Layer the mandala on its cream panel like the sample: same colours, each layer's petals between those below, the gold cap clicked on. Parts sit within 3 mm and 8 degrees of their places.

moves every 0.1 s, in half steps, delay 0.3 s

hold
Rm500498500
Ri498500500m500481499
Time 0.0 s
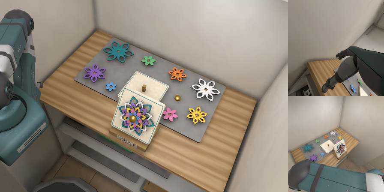C553 R397760437495588547498453588096t515488623i521606624m504606625e400664450

Ri496500500m500456485
Ri495500500m501444462
Ri496500500m502457456
Rm502480467
hold
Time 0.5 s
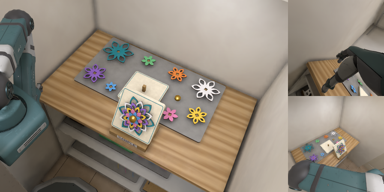C553 R397760437494588547498453588087t515488623i519605624m504575619e400664450

Rm501498493
Rt500501501i500498501m500500495
R502496511496502498500t500511501i500483501
R507490531489504500500t500512501i500484501
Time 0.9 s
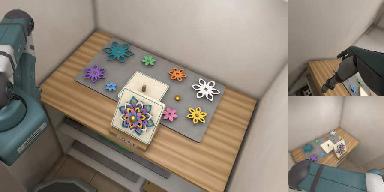C553 R397760437494588547498453588072t515488623i516605624m506544579e400664450

R512474554483506499500t500513501i500487500
R519456570477506499500t500509501i500489500
R523440574475508499500i499487500
R526430572475508499500t500503498i500488500
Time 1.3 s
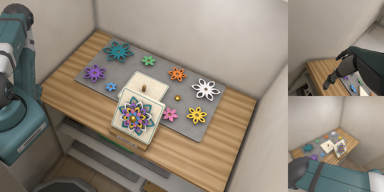C553 R398758441495591542500458591055t515496624i516590625m506544574e401658451

R527422567477508499500t500507499i500495500
R527418565480506499500t500510500i500498500
R529416560483506499500t500511500i500499500
R529416558485506498500t500503500i500495500
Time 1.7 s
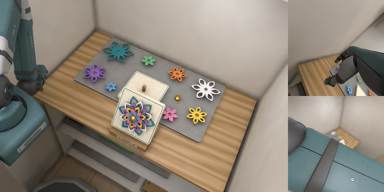C553 R403746456498597525505475597041t515505625i515577625m506544574e406623447

R529414555486506499500t501514498i502482496m500500498
R529414552487506501500t500503500i499500500m500499500
R529412549489504500500t500509499i500495499m500500499
R529412546490504498500t499498501i499510502m500500501
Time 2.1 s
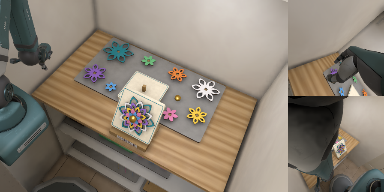C553 R409728469499599514509486599029t515514625i515574625m506544574e410594430

R530414544492504500500
R530416541492504500500
R526424536494504500500
R523434531497504500500
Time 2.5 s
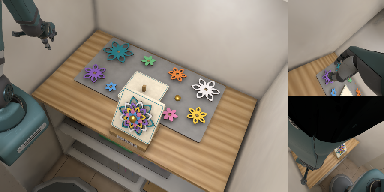C553 R415709479500600506513494599021t515521624i516571625m506544574e411579413

R519446523497502500500
R515456519497502500500
R512468513
R510478510
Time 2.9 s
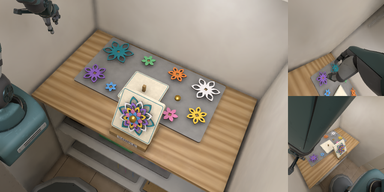C553 R420693486500600502516498599025t515519625i515575626m506544574e411573402

R505490506
R501496501
R500500500500500500500
hold
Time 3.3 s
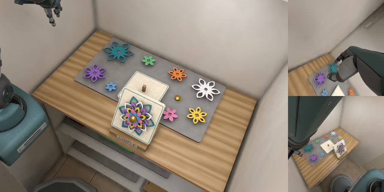C553 R422687489500600501516499599025t515519625i515575626m506544574e411571399

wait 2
B500500498
B500500492
B500500483
B500500474
R503500500 B500500466
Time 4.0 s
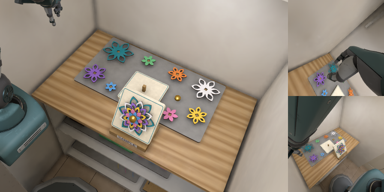C553 R422687489500600501517499599025t515519625i515575626m506544574e411571398

B500500459
B500500451
R501498498 B500500445
B500500439
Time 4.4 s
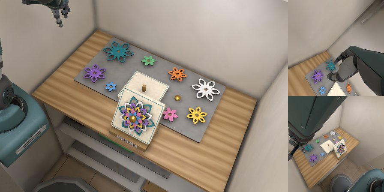C553 R432687487500600501523499597025t515519625i515575626m506544574e414571397

B500500433
B500500429
R503500499 B500500424
B500500421
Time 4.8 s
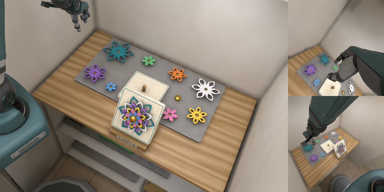C553 R453687479501600501539499592025t515519625i515575626m506544574e421571394

B500500418
B500500417
B500500417
B500500416
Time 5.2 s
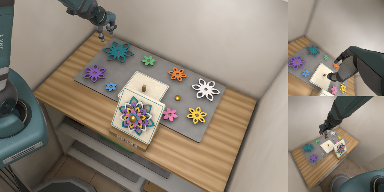C553 R480687464501600501558499581025t515519625i515575626m506544574e430571388

B500500417
B500500419
B500500421
B500500425
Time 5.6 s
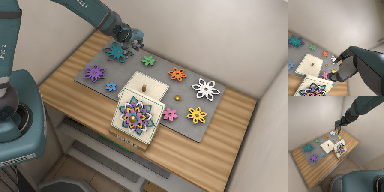C553 R504687440501600501577499564025t515519625i515575626m506544574e437571379

B500500429
B500500434
R500500500 B500500440
B500500447
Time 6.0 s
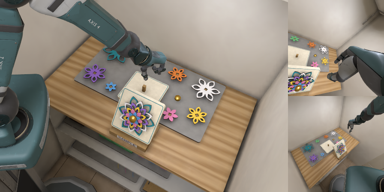C553 R522687412501600500590499544025t515519625i515575626m506544574e442571369

R498500501 B500500453
B500500460
B500500468
R500500500 B500500477
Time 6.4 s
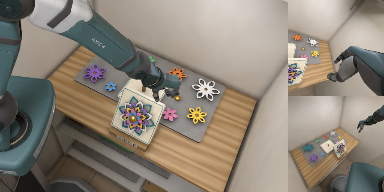C553 R531687389501600500596499527025t515519625i515575626m506544574e444571360

B500500485
R501500502 B500500493
B506500498
B520500500
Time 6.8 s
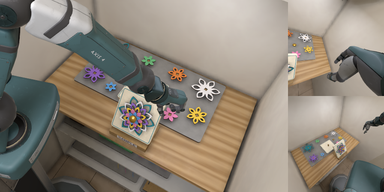C553 R533687375501600500598499518025t515519625i515575626m506544574e445571356

B535500501
B548500501
B555500500
B557500500
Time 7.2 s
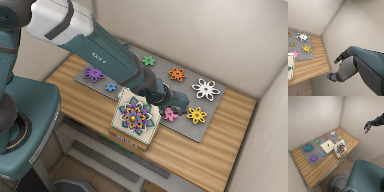C553 R536686373502600500599498516025t515519625i515575626m506544574e448571354

B552500500
B543500500
B530500500
B515500500
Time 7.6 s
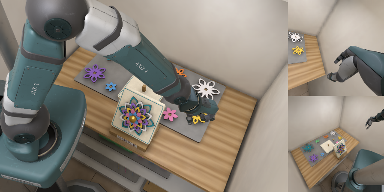C553 R559687368501600500599499517025t515519625i515575626m506544574e470571349

R492496501 B504500503
B500500510
B500500519
B502500527
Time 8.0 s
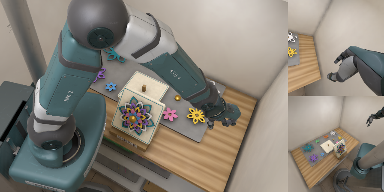C553 R573687364501600500599499517025t515519625i515575626m506544574e483571346

R504502500 B503500535
B504500543
B505500550
B505500556
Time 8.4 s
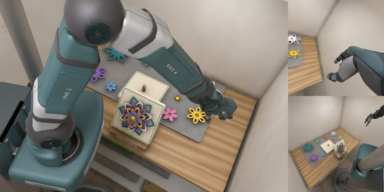C553 R571687371501600500598499521025t515519625i515575626m506544574e483571348

R501500502 B505500563
B506500568
B507500573
B507500577
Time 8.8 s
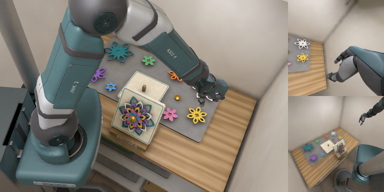C553 R567687390501600501594499535025t515519625i515575626m506544574e484571354

B507500580
B507501582
R498500500 B507501584
B507501584
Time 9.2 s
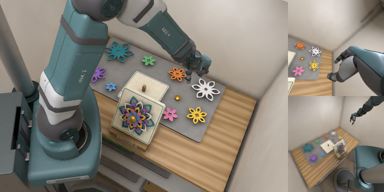C553 R557687417501600501584499554025t515519625i515575626m506544574e483571364

B507501584
B508501583
B508501581
B507501577
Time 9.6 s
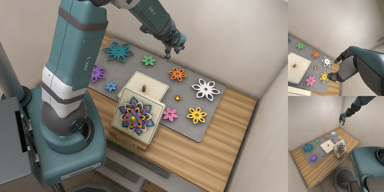C553 R538687445501600501568499573025t515519625i515575626m506544574e479571375

B506501574
B506501569
B505500564
B505500558
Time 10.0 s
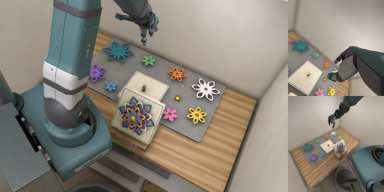C553 R514687466500600501548499588025t515519625i515575626m506544574e474571384

B505500552
R500500500 B504500545
B503500537
R501500499 B502500530
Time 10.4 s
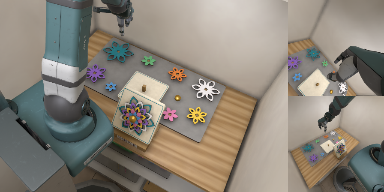C553 R491687479500600501530499595025t515519625i515575626m506544574e468571391

B502500522
B501500513
R503500500
hold
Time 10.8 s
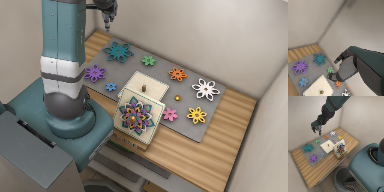C553 R477687484500600501519499598025t515519625i515575626m506544574e463571394

hold
hold
hold
R500502500
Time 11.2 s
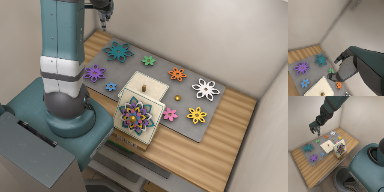C553 R474687485500600501517499599025t515519625i515575626m506544574e463571395

R500508500e500508500
R500518500e500518500
R500526500e499528499
R500532500e500534497
R501540499e500540500
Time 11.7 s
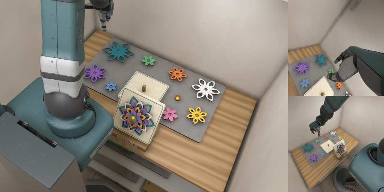C553 R474688485500600501517499599025t515519625i515575626m506544574e463572395

R501548499e501544504
R500554500e503546509
R500548500e501544504
R500542500e500542500
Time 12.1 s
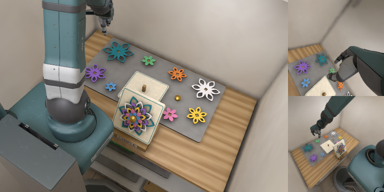C553 R474694485500600501517499599025t515519625i515575626m506544574e463579395

R500538500e500542497
R500544500e500544500
R500544500e500544500
R500542500e500542500
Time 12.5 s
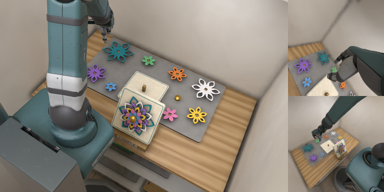C553 R474704485500600501517499599025t515519625i515575626m506544574e463589396

R500540500e500540500
R501540499e500540500
R500540500e500540500
R500538500e499540499
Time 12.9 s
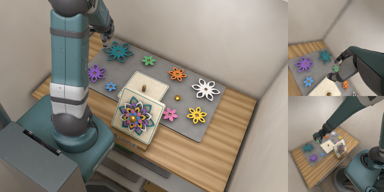C553 R474715485500600501517499599025t515519625i515575626m506544574e463598396

R500538500e500540497
R501542499e500542500
R500540500e500542500
R500542500e500542500
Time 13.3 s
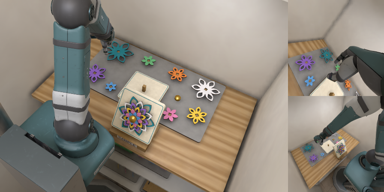C553 R474723485500600501517499599025t515519625i515575626m506544574e463607396

R500544500e500542500
R500542500e500542500
R500538500e499540499
R500538500e500540500
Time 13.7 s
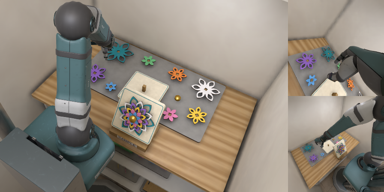C553 R474732485500600501517499599025t515519625i515575626m506544574e463616396

R500540500e500540500
R500542500e500542500
R500542500e500542500
R501540499e500542500
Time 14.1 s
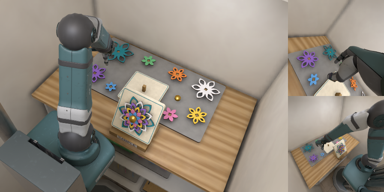C553 R474741485500600501517499599025t515519625i515575626m506544574e463624396

R501540499e500542500
R500540500e500542500
R500538500e500540497
R500530500e499538493
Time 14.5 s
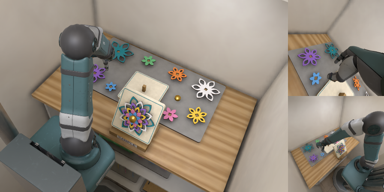C553 R474750485500600501517499599025t515519625i515575626m506544574e463633396

R500520500e499528493
R500512500e500516497
hold
hold
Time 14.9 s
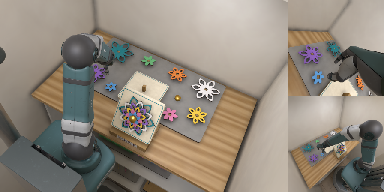C553 R474758485500600501517499599025t515519625i515575626m506544574e463642395

hold
hold
R520506498500504500500
R545510496500510500500
R571514494500516500500
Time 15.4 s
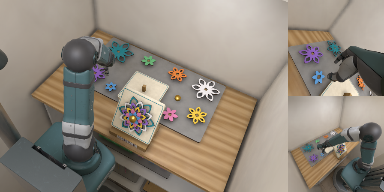C553 R474759485500600501517499599025t515519625i515575626m506544574e463644394

R589518493500520500500
R601520490500522500500
R605522489500522500500
R602522489501520499500
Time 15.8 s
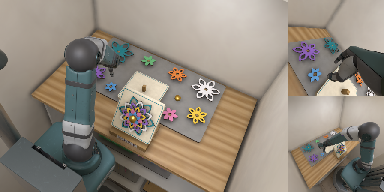C553 R482761484500600501523499597025t515519625i515575626m506544574e465645396

R598524488499518499500
R584526484499516499500
R571526482500514500500
R553526480501512499500
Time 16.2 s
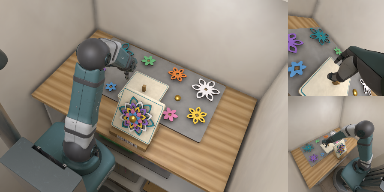C553 R503766482500600501539499592025t515519625i515575626m506544574e473648400

R539524483501508499500
R527520485500506500500
R516512491500504500500
R507506493
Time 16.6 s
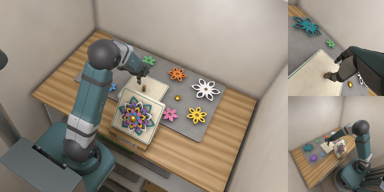C553 R518771479501600501548499588025t515519625i515575626m506544574e480651402

R503502497
hold
hold
hold
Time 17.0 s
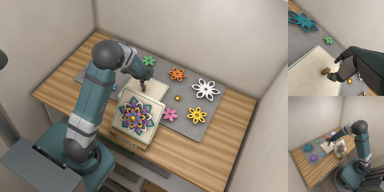C553 R522774477501600501551499586025t515519625i515575626m506544574e482652403

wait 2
R494512500500498500500
R490526498
R492530500500498500500
R494530500
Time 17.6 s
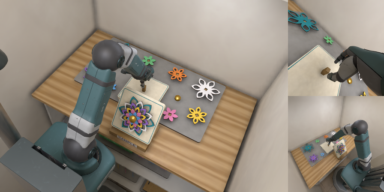C553 R522774477501600501551499586025t515519625i515575626m506544574e482652403

R497526500
R500524500
hold
R500504500
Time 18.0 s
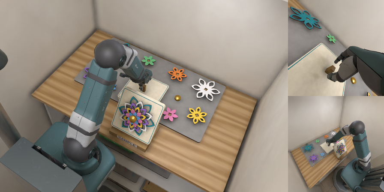C553 R520781477501600501550499587025t515519625i515575626m506544574e483655407

hold
hold
Rt500508500i500494500
hold
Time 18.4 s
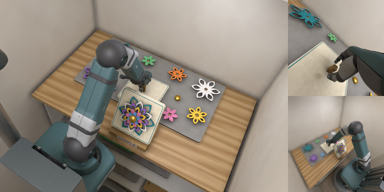C553 R520783477501600501550499587025t515519625i515575626m506544574e484657409

Ri500494500
Rt500506500i500494500
Rt500506500i500494500
Ri500494500
Rt500505500i500494500
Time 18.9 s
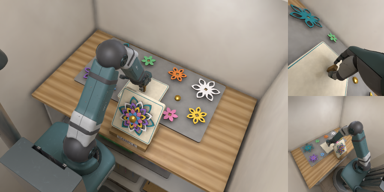C553 R520783477501600501550499587016t515526625i516570626m506544574e484657409

Rt500506500i500494500
Rt500506500i500493500
Rt500502499i500497499
Rt500508497i501491497m500500499
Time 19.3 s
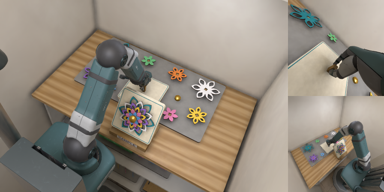C553 R520783477501600501550499587007t515532625i516563626m506544574e484657409

Rt502515494i503485494m500500497
R501500501t502520493i504481493
R507498504501504501500i503482493m500500497
R514498512504510504500i502482493m500500497
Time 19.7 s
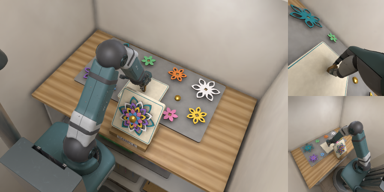C553 R520783477501600501550499587004t515533625i515560626m506544574e484657409

R516498517505514509500m500500497
R519498520505516509500m500500497
R522498521507516507500
R522500521507516507500t503521493i503484494m500500497
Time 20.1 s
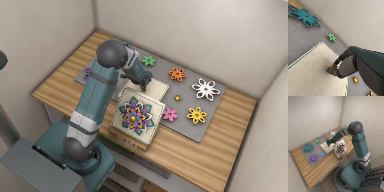C553 R521783478499600502553499585003t516533625i516558625m506544570e485657409

R519498518507514507500
R517500515507512507500
R512500513507510504500i502485494m500500497
R508500509504506502500
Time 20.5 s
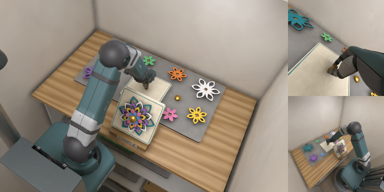C553 R525783482493600506562499578003t514533625i516558625m506544567e487659411

hold
Rt506522492m500501498
hold
hold
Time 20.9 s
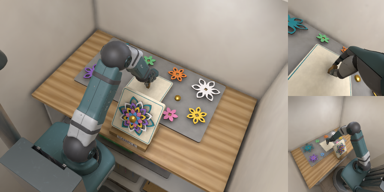C553 R526783484490599510568499574003t513532625i516557625m506544564e488660411

hold
Rt508530488i505476489m500500501
R500498500t508535483i506470484
Rt509536483i507469484
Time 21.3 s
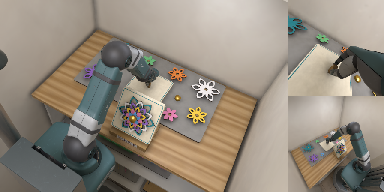C553 R527783484490599511568499574003t513533624i516558625m506545562e488661411

R500496500
R500494500
R500494500
R500492500
R500490500
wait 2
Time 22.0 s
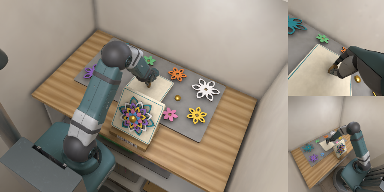C553 R527783485490599510568499574002t513534624i516558625m506545563e488660411

R501498499
R501500499
R500500500
R500498500
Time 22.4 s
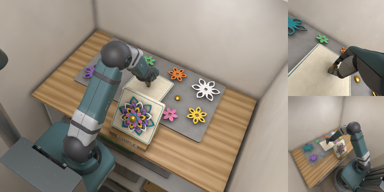C553 R527782485490599511568499574002t514534624i516558625m506545563e488660411

R499498499
R499500499
hold
hold
hold
